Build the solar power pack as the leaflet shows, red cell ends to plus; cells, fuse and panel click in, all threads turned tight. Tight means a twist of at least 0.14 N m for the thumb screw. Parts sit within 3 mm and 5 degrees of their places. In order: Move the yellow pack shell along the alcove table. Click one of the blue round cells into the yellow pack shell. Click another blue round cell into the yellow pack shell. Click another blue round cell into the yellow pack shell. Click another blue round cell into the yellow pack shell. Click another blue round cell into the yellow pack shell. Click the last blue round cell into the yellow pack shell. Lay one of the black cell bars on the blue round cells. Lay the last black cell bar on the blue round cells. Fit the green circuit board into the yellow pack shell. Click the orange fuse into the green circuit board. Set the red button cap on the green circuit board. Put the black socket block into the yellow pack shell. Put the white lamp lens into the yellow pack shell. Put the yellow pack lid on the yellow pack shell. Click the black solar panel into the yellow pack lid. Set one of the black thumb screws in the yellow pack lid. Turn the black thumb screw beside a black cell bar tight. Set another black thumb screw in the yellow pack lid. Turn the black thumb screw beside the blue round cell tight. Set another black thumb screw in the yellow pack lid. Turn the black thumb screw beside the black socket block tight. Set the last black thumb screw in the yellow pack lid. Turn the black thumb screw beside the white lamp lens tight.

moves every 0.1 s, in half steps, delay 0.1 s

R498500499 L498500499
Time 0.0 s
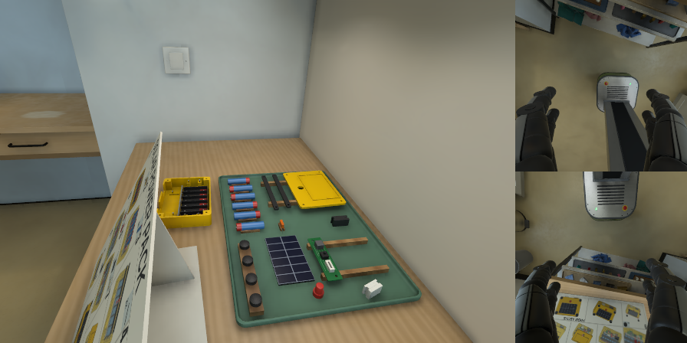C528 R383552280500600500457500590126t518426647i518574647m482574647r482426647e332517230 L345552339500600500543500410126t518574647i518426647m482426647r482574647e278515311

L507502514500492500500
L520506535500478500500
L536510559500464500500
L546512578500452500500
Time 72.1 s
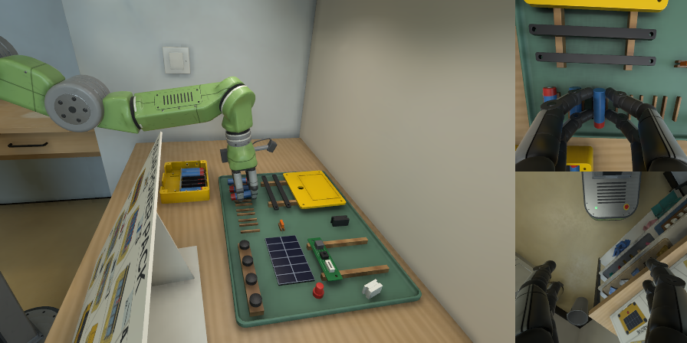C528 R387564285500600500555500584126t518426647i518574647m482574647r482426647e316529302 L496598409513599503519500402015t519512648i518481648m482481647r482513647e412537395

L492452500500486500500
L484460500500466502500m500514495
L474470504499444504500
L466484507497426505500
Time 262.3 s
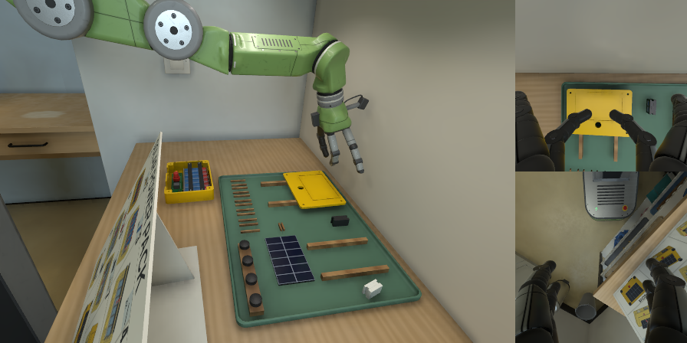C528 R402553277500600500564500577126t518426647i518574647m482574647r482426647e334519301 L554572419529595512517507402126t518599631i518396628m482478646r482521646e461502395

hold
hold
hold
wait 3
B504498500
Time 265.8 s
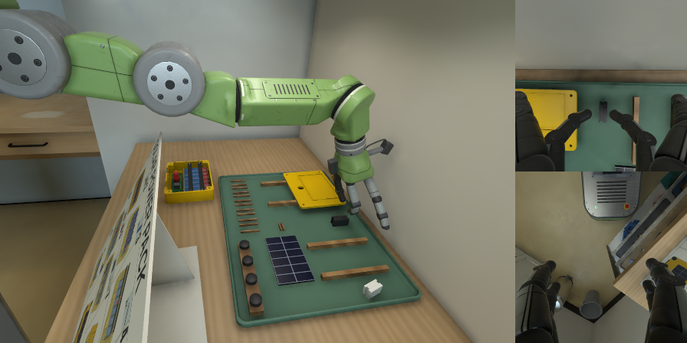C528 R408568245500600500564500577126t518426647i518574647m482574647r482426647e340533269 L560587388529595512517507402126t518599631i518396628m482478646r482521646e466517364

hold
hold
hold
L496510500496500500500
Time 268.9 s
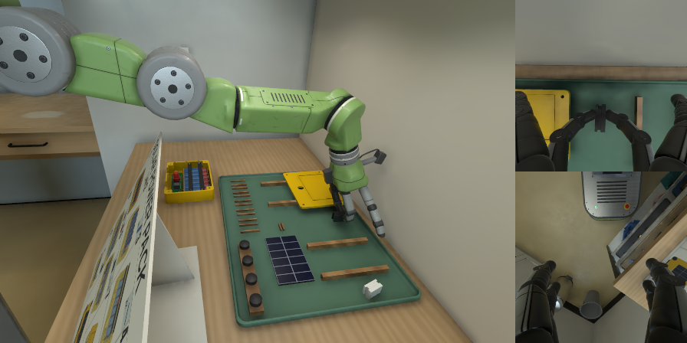C528 R408568245500600500564500577126t518426647i518574647m482574647r482426647e340533269 L559593388530595505517500401126t518599631i518396628m482486645r482513645e466519366

L484462549500486500500
L477476578500476500500
L469486597500470500500
L464490601500468500500
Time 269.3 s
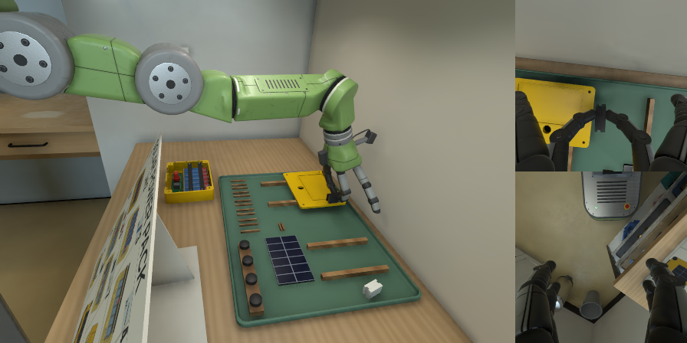C528 R408568245500600500564500577126t518426647i518574647m482574647r482426647e340534269 L556586400530595509529500404126t518599631i518396628m482486645r482513645e464518369

L460490600500468500500
L457490596500468500500
L449492593500468500500
L440492588502468500500
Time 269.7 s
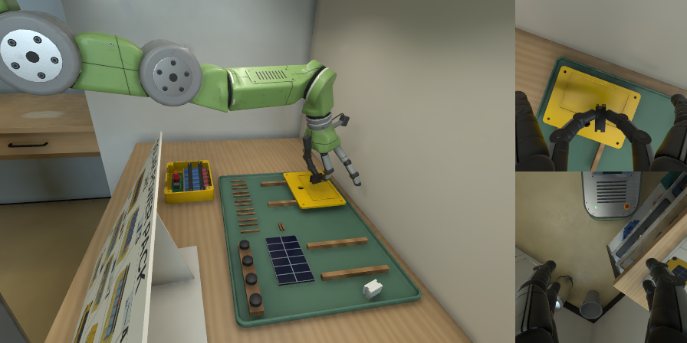C528 R408568245500600500564500577126t518426647i518574647m482574647r482426647e340534269 L548585421527595515551499414126t518599631i518396628m482486645r482513645e462517378

L429494576502468500500
L418496567500468500500
L409496558500468500500
L404496549500468502500
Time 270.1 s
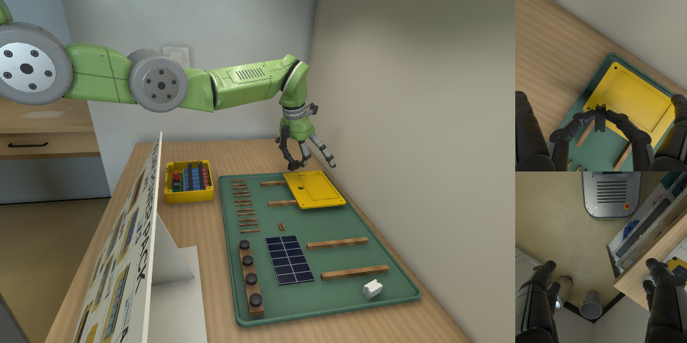C528 R408568245500600500564500577126t518426647i518574647m482574647r482426647e340534269 L532584437523595521570499428126t518599631i518396628m482486645r482513645e454522383

L400498543500468502500
L399500539502468502500
L396502530502468502500
L395500524500468502500
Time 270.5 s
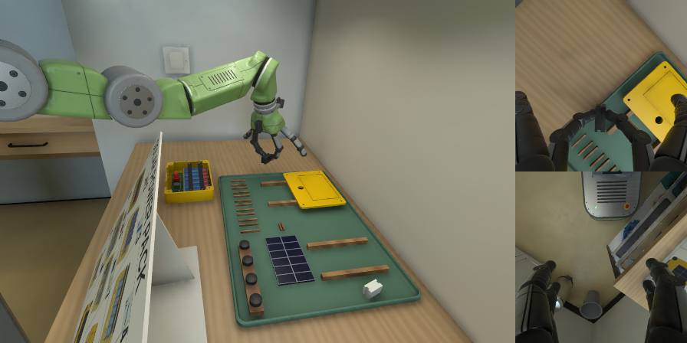C528 R408568245500600500564500577126t518426647i518574647m482574647r482426647e340533269 L511584446517595526584500446126t518599631i518396628m482486645r482513645e442529383

L393502518500468502500
L392502512500468502500
L391504506500468502500
L391504500500468502500
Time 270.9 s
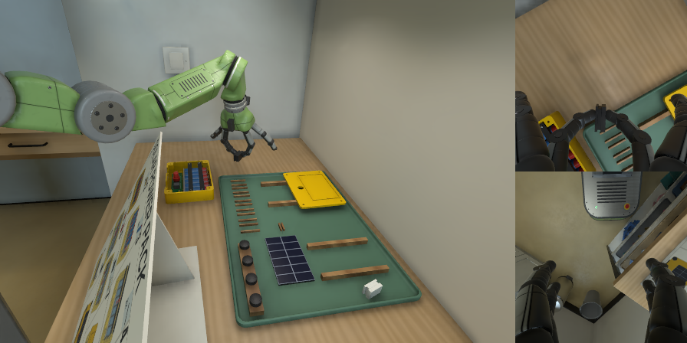C528 R408568245500600500564500577126t518426647i518574647m482574647r482426647e340533269 L489584450511595529595499467126t518599631i518396628m482486645r482513645e429536379

L392506494500468502500
L393506488500468502500
L393506482500468502500
L394506476498468502500
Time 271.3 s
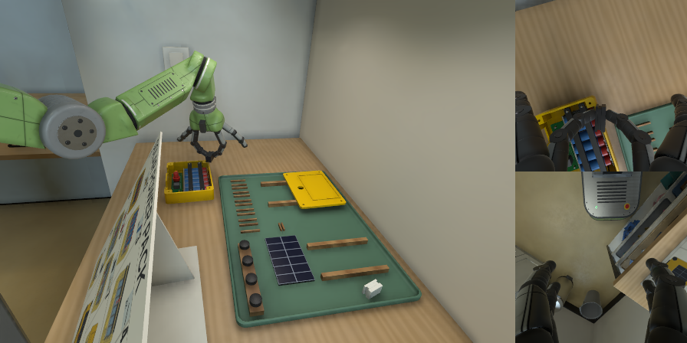C528 R408568245500600500564500577126t518426647i518574647m482574647r482426647e340533269 L466586449504595531600499490126t518599631i518396628m482486645r482513645e417541372

L397508468498468502500
L401508465500468502500
L417506466500474502500
L439506473500480502500
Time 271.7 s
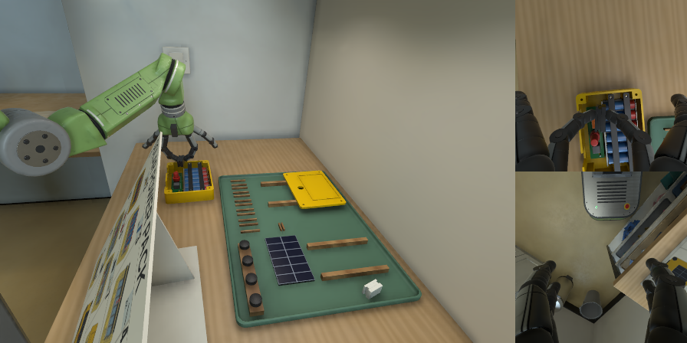C528 R408568245500600500564500577126t518426647i518574647m482574647r482426647e340533269 L447587443498595531599499511126t518599631i518396628m482486645r482513645e406545362

L460504481500488502500
L475502489498492502500
L489502495
hold
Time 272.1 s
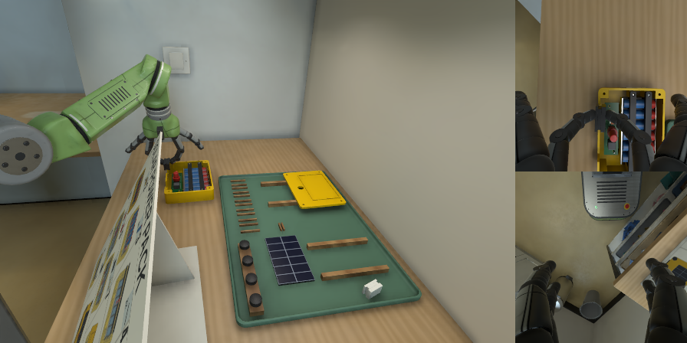C528 R408568245500600500564500577126t518426647i518574647m482574647r482426647e340533269 L437588439494595530598499521126t518599631i518396628m482486645r482513645e401545356

hold
hold
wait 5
L500500500
hold
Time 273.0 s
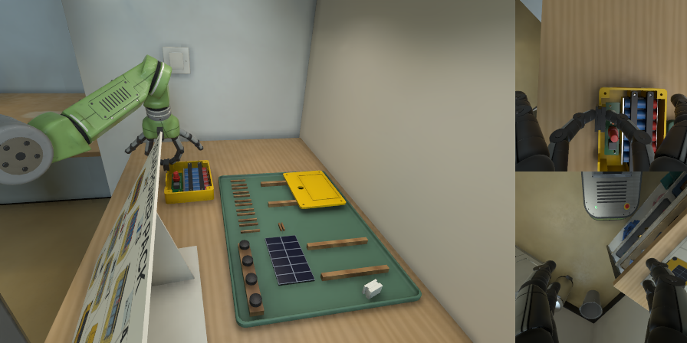C528 R408568245500600500564500577126t518426647i518574647m482574647r482426647e340534269 L437588439494595530598500522126t518599631i518396628m482486645r482513645e401545356

Le496488496
hold
hold
L496498498507500493500
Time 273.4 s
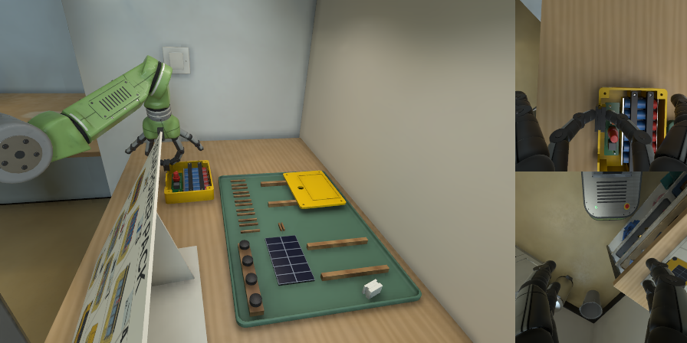C528 R408568245500600500564500577126t518426647i518574647m482574647r482426647e340534269 L437588439493595530598500522126t518599631i518396628m482486645r482513645e401545356

L493498495512498487500
L491498493514496485500
L491496495516498484500
L491498495516498484500
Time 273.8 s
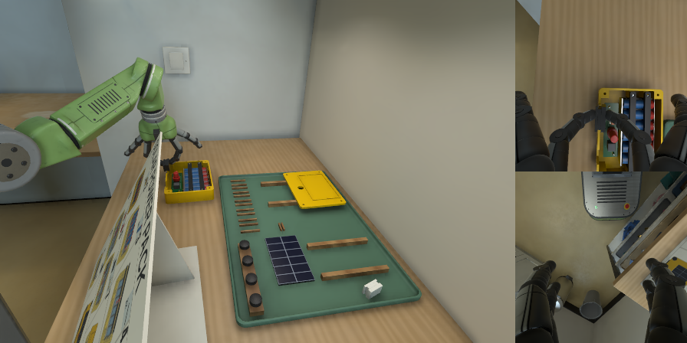C528 R408568245500600500564500577126t518426647i518574647m482574647r482426647e340533269 L437588438499594535597493522126t518599631i518396628m482486645r482513645e398547351

L493500495514498485500
L494504495509500493500
L496506500
L498508500
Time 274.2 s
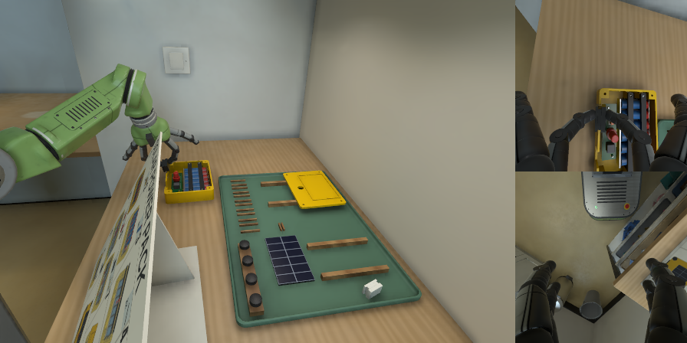C528 R408568245500600500564500577126t518426647i518574647m482574647r482426647e340533269 L436588437508589545595480522126t518599631i518396628m482486645r482513645e394549344

L500504500
L502502500
L502500500
L502500500
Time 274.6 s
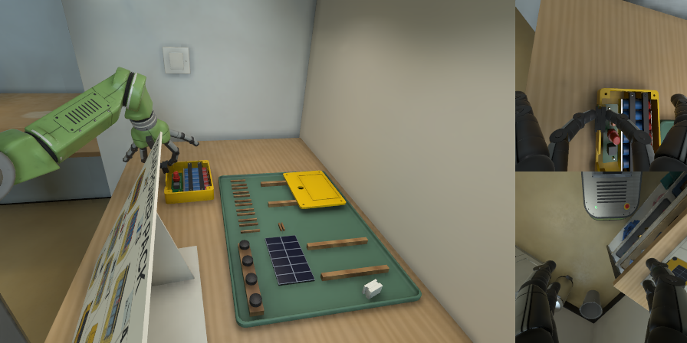C528 R408568245500600500564500577126t518426647i518574647m482574647r482426647e340533269 L436589438508589545596480522126t518599631i518396628m482486645r482513645e394549344

L502500500
hold
hold
L498500498
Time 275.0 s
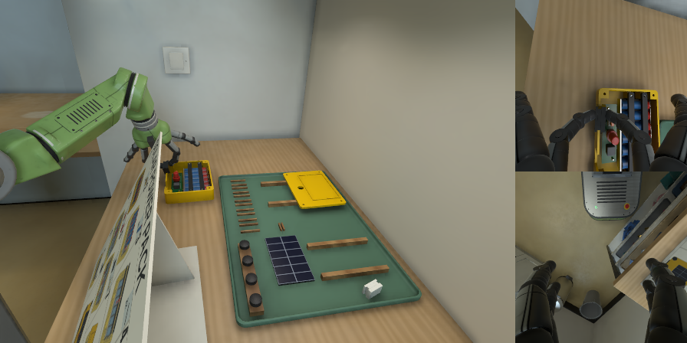C528 R408568245500600500564500577126t518426647i518574647m482574647r482426647e340534269 L436589438508589545596481522126t518599631i518396628m482486645r482513645e394549344

L498500496
L498500496
L498500498
L500504500493498507500
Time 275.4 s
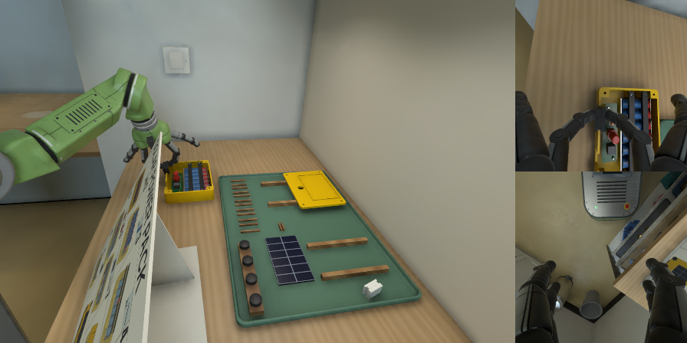C528 R408568245500600500564500577126t518426647i518574647m482574647r482426647e340534269 L436589437508589545596481522126t518599631i518396628m482486645r482513645e394549344

L504506502484498514500
L506506505482498518500
L504508504482498516500
L504506504484498514500
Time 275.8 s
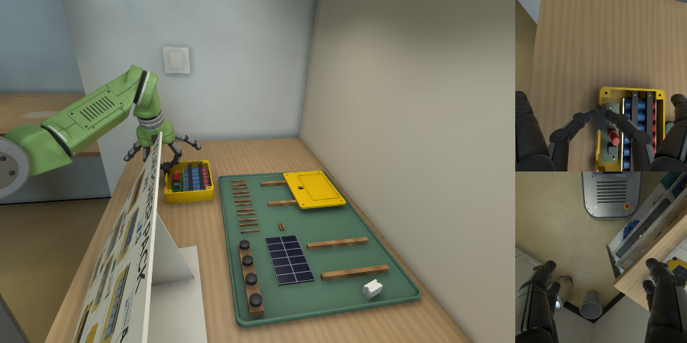C528 R408568245500600500563500577126t518426647i518574647m482574647r482426647e340534269 L437590437501592539596488524126t518599631i518396628m482486645r482513645e397548350

L502504504488500513500
L500500502493500507500
hold
L498498500
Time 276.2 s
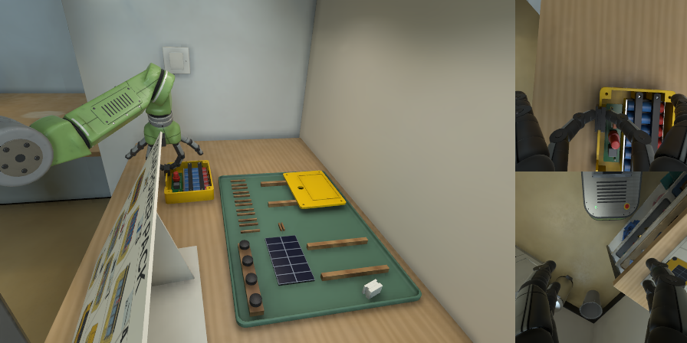C528 R408568245500600500564500577126t518426647i518574647m482574647r482426647e340534269 L437592438491595530597501525126t518599631i518396628m482486645r482513645e402546356

hold
hold
L498504500
L498512500
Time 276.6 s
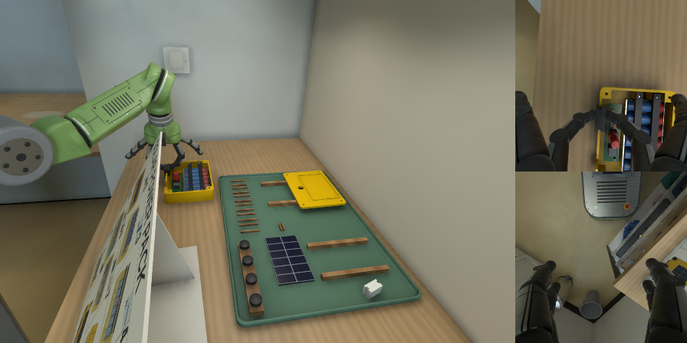C528 R408568245500600500564500577126t518426647i518574647m482574647r482426647e340534269 L437592438491595529597501525126t518599631i518396628m482486645r482513645e402546356

L498514500
L498514500
L498508500
hold
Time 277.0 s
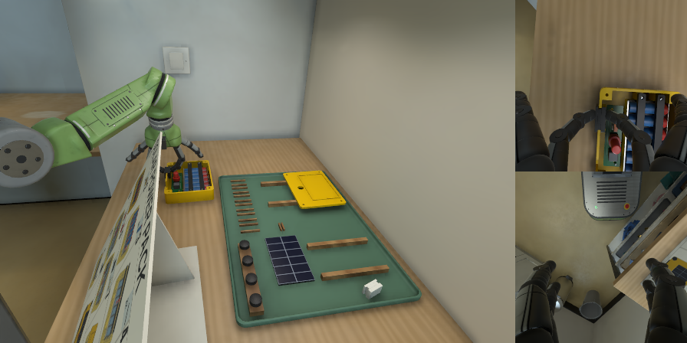C528 R408568245500600500564500577126t518426647i518574647m482574647r482426647e340534269 L437595438491595529597501525126t518599631i518396628m482486645r482513645e402547356

hold
Lt500492507m500488500r500512500
Lt500499501m500490498r500510498
Lt500501499m500491498
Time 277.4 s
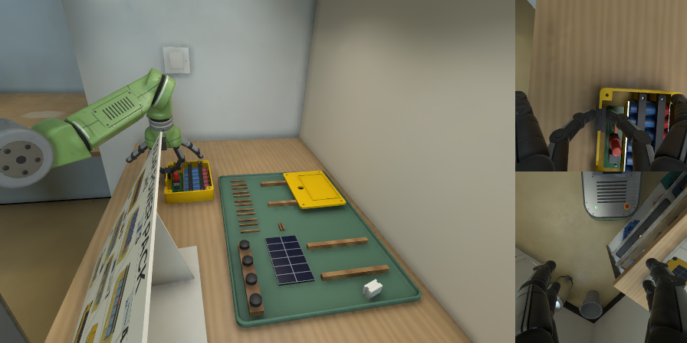C528 R408568245500600500564500577126t518426647i518574647m482574647r482426647e340534269 L437595438491595529597501525126t518598632i518396628m482486645r482514645e402547356

Lm500493500r500512499
Lm500499501r500505501
Lm500501502r500500502
Lr500495502
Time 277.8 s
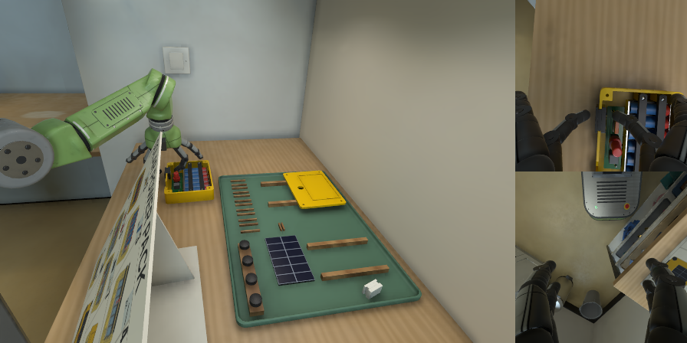C528 R408568245500600500564500577126t518426647i518574647m482574647r482426647e340534269 L437595438491595529597501525126t518598631i518396628m482476644r482527644e401547356

Lm500502501
hold
hold
Lr500499500
